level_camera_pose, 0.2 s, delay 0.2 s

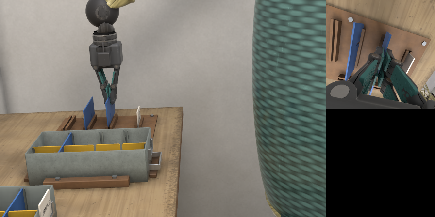R -169 401 1422, 0 100 0, 100 0 -5, 2. Camera 481, -2 30 95, 100 6 0
R458600605500600500600500495002

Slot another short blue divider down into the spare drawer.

R459583597500600500600500495000
